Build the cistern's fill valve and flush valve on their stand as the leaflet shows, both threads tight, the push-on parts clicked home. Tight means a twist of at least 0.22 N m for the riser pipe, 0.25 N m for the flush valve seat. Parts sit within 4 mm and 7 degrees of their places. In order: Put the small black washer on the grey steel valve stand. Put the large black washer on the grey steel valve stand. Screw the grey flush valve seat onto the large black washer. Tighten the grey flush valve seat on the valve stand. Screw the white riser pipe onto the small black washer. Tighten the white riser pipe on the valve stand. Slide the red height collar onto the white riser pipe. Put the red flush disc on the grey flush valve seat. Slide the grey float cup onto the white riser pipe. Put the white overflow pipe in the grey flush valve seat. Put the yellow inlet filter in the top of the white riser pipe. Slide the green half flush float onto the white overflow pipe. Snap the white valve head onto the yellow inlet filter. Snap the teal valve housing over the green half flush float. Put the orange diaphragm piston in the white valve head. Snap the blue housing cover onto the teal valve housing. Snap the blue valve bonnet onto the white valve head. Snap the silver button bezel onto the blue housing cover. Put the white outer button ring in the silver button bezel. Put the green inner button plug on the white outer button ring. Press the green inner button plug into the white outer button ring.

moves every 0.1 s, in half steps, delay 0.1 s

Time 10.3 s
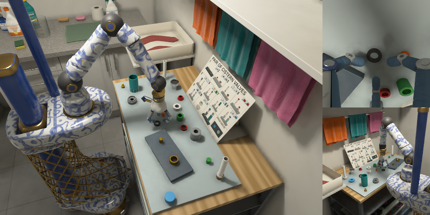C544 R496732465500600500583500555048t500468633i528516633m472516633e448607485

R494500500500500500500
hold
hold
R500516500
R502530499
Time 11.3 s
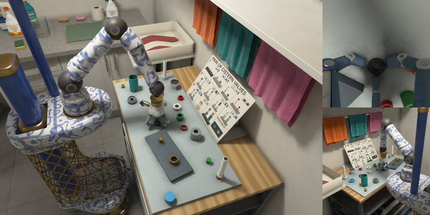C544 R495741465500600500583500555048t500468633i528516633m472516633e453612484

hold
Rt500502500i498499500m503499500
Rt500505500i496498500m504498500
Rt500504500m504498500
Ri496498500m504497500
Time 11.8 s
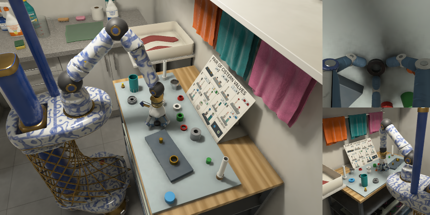C544 R495741465500600500583500555041t500472633i525514632m475514633e453612483

Rt500506500i496498500m504497500
Ri496498500m504498500
Ri496498500m504498500
Rt500499499i499499499m502499499
Rt500501498i496497497m504497497
Rm505497497
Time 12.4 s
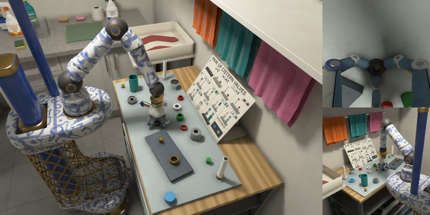C544 R495741465500600500583500555034t500475633i522513633m479512633e453612483

Rt500503499i495497498
R500500500i496498499
hold
hold
R499482498
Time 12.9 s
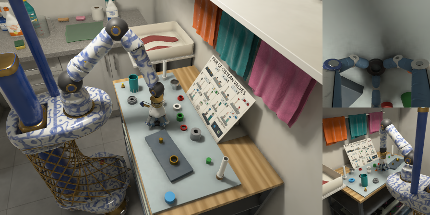C544 R495741465500600500583500555032t500475632i521512632m480511632e453612483

R502464493
R507448474
R516440451e482478486
R521444432
R522452423
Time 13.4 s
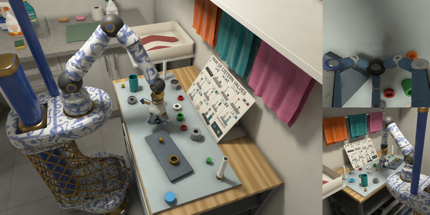C544 R498729458500600500583500555032t500475632i521512632m480511632e449606480

R526462415
R526472411
R526488415
R522500423
R517508442
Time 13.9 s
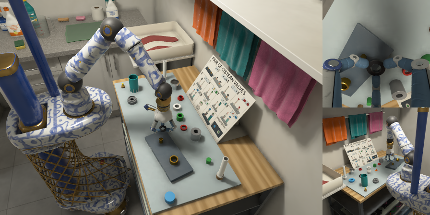C544 R505722434500600500583500556032t500475632i521512632m480511632e453608468

R510510460e520520484
R508510476
R506506487t500503498i496497498m503497499
R502504495
hold
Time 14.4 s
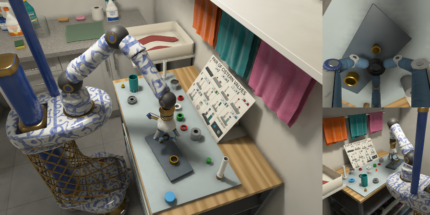C544 R507724426500600500583500555032t500475632i521512632m479511632e456612465

R498500501
hold
hold
hold
R491502505
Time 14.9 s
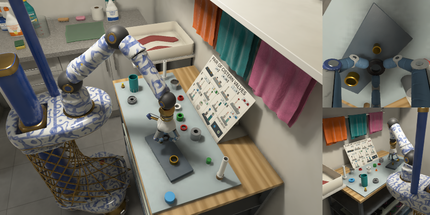C544 R507724426500600500583500555032t500475632i521512632m479511632e456612465

R481504512
R477506513
R477510513
R483512511
R489512506
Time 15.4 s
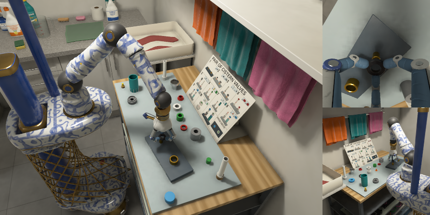C544 R502727429500600500583500555032t500475632i521512632m479511632e454609466

R496512501
R498514501
R500514500
R500512500
hold
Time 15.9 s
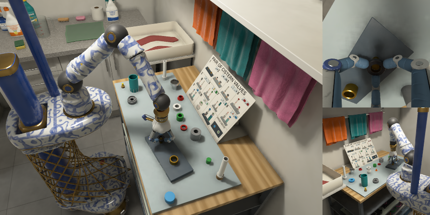C544 R501730429500600500583500555032t500475632i521512632m479511632e456611466

hold
hold
R500506500
R500514500
R500520500
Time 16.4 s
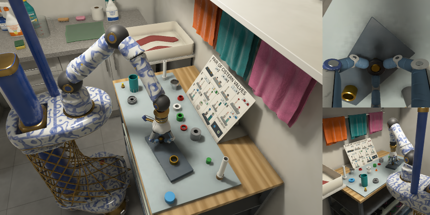C544 R501732430500600500583500555032t500475632i521512632m479511632e456612465

R500522500
R500516500
R500510500t500502499i498497498m503498498
R500506500t500501500i499499500m501499500
Rt500499500i500501500m499500500
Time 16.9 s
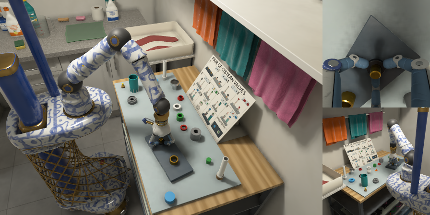C544 R501736430500600500583500555033t500475632i521512632m479511632e458614465

Rt500499500i501501500m499501500
Rt500498500i502501500m498501500
Rt500498500i502501500m498501500
Rt500496500i504502500m495503500
Rm496503500
Ri503502500
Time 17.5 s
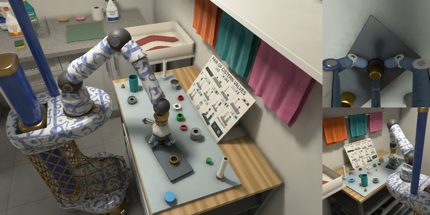C544 R501736429500600500583500555041t500471632i524514632m475513633e458614465

hold
hold
Rm500501500
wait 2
R500478500
R500458500
R498454501
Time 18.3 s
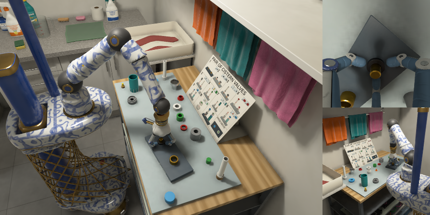C544 R501733429500600500583500555045t500469632i527515632m474515633e456612465

R500460500
R500472500
R500482500
hold
hold
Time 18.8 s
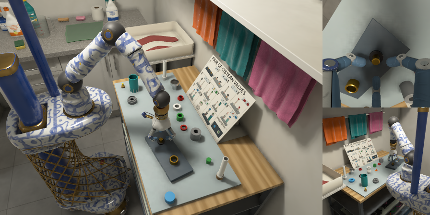C544 R501725429500600500583500555045t500469632i527515632m474515633e453608466

hold
Rt500498502i502501502m498501502
Rt500488510i511506510m489506510
Rt500469515i527516515m473516515
R500498500t500457512i536521512m464521512
Rt500467504i531518504m468518504
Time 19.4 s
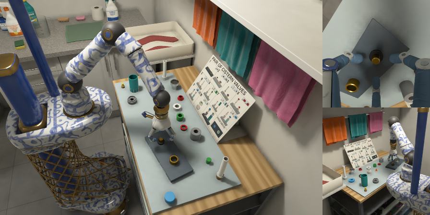C544 R501725429500600500583500555088t500448646i545526646m455526646e453608466

Rt500479499i519511499m481511499
Rt500491498
hold
hold
R500490506t500501500i499499500m501499500
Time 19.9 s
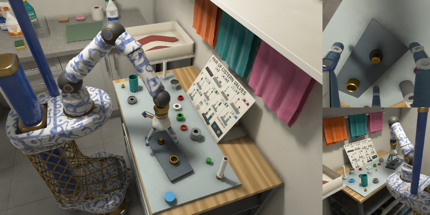C544 R501725429500600500583500555142t500418647i571541647m429541647e453608466

R499478520t500504500i498499500m502499500
R497472548t500509500i493496500m507496500
R499472577t500511500i490494500m509495500e473480549
R499474594t500510499i491495499m509495499
R498478603t500507500i491495499m508495499
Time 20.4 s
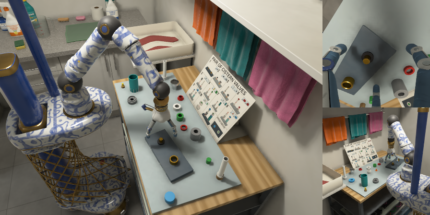C544 R501719442500600500583500555126t500429647i562535647m438536647e446603476

R497482606t500505500i491495500m509495500
R496488608t500505500i490494500m510494500
R498492608t500506500i489494500m510494500
R497496606t500507500i490494500m509494500
R497502606t500508500i490494500m510494500
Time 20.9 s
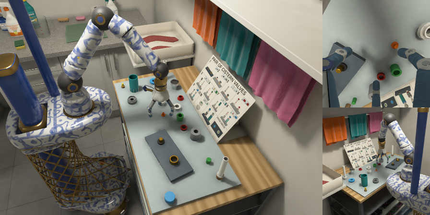C544 R500715472500600499583500555098t500439647i547527647m452528647e439600488

R498508608t500508500i496497500m504498500e487510550
R498512608t500508500i496498500m504498500e490516553
R497518606t500508500i497499500m504498500
R497524604t500508500
R497530604t500502500i494496499m506497499
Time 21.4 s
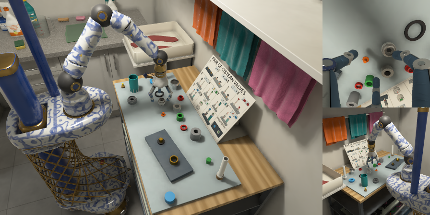C544 R499718501500600499583501555077t500452647i539523647m460523647e436605502

R497536599t500501500i499499500m501500500
R497540589t500502500i501500500
R499536566
R500528545m499500500
R499518526
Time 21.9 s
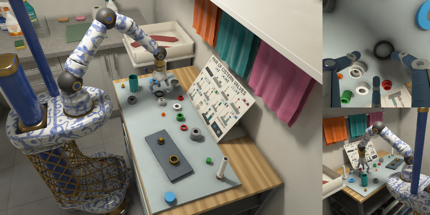C544 R498728525499600499583501555072t500455647i538522646m462522647e438614513

R499512515
hold
hold
R499500498
hold
R500502500
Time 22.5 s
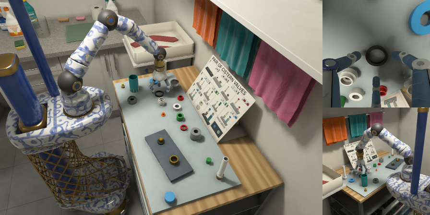C544 R498730528500600500583500555072t500456647i538522646m462522647e438615514

R498512501
R497524503
R497528503
R498524501e504514511
R499518498
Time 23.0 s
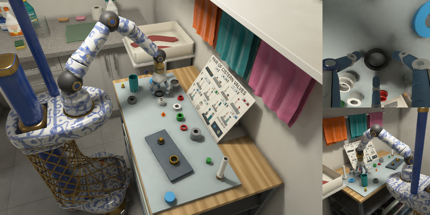C544 R498735528499600500583501555072t500456647i538522646m462522647e440618516

R500512500
hold
hold
Rt500503500i498499500m503499500
Rt500505500i496498500m505498500
Rt500505500
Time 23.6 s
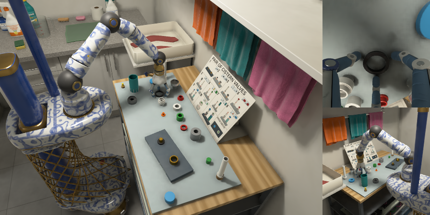C544 R498737528500600500583500555071t500457647i538521646m462522647e440619516

Rt500505500i496498500m505497500
Rt500506500i496498500m505497500
Rt500506500i496498500m505497500
Rt500506500i496498500m505497500
Rt500506500i496498500m505497500
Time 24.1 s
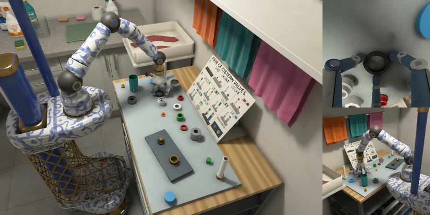C544 R498737528500600500583500555058t500466647i534519646m468519647e440619516

Rt500506500i496498500m505497500
Rt500502499i498499500m503498499
Rt500504498i494496499m507496498
Ri494496498
hold
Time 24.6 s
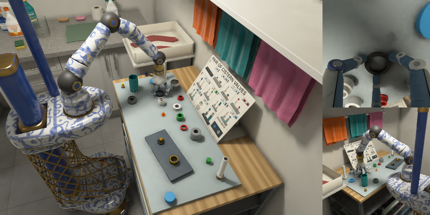C544 R498737528500600500583500555053t500469647i532519647m469518647e440619516

hold
R499482498
R500460496
R505440479
R509430456
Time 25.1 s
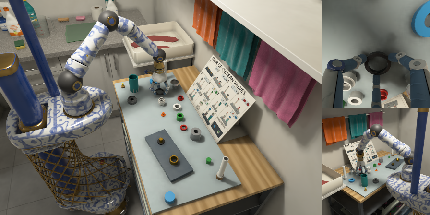C544 R498730526500600500583500556053t500469647i532518646m470518647e438614513

R513436433
R517450415
R520466407
R519476403e510484460
R519482399e514488463
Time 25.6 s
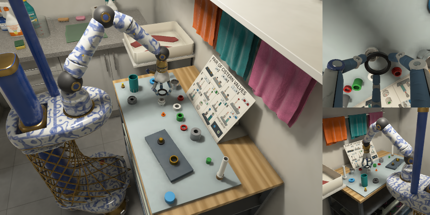C544 R503717503500600500583500556053t500469647i532518646m470518647e438606501

R519486399e517492461
R519490399
R520492400
R520494400
R519496399
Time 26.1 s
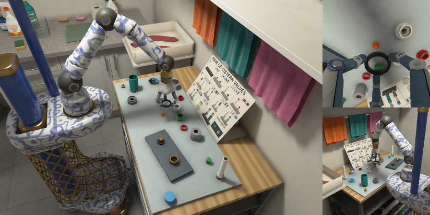C544 R508715475500600500583500556053t500469647i532518646m470518647e444605489

R519498399
R519498399
R521500398e530518461
R519502399
R520502400i494498499m505495498
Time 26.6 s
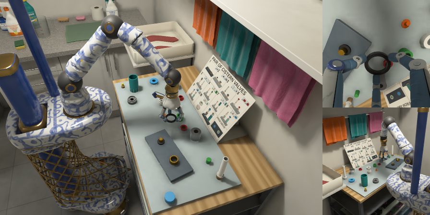C544 R514714447500600500583500555053t500469647i532518646m470518647e452608476

R520504400
R519506399
R519506399
R520508400
R520512400t500505499i496497499m507497499e529544446
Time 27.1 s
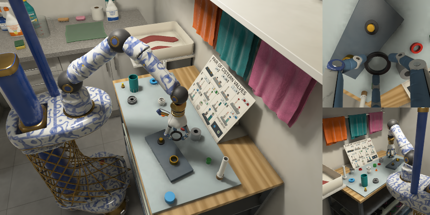C544 R520716419500600500583500556053t500469647i532519646m469517647e460617460

R520516405
R517518415
R511518434
R509516456
R505512474
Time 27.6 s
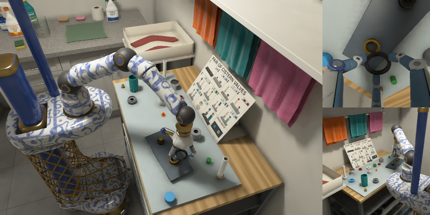C544 R524721398500600500583500556053t500469647i532519646m469518647e466629447

R503508484
R502504493
hold
hold
hold
R485500506
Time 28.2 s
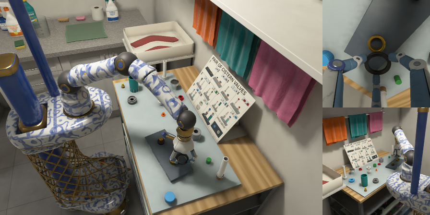C544 R524722396500600500583500555053t500469647i532519646m470518647e466630445

R470504511
R465506515
R467508515
R476510509
R487510505501500502500
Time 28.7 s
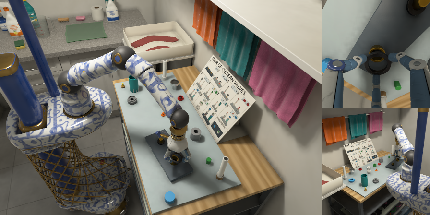C544 R517724399501600500583499555053t500469647i532519646m470518647e463624449

R494512502
R498514501
R500514500
R500512500
R500508500
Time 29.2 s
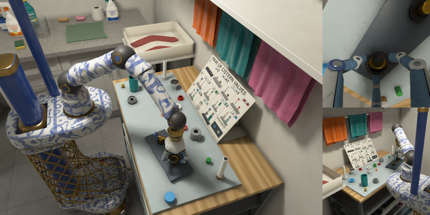C544 R516727400500600500583500555053t500469647i532519646m470518647e464625448

hold
hold
R500498500
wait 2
R500510500
R500518500
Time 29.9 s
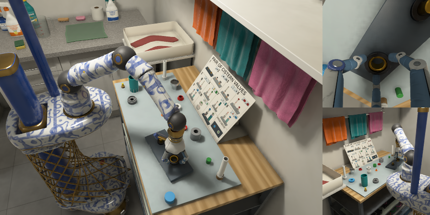C544 R516728400500600500583500555053t500469647i532519646m470518647e464626448

R500518500
R498514501t500503499i496497499m505497498
R500508500t500501500i499499500m502499500
R500502500t500499500i500501500m499500500
Rt500499500i501501500m499501500
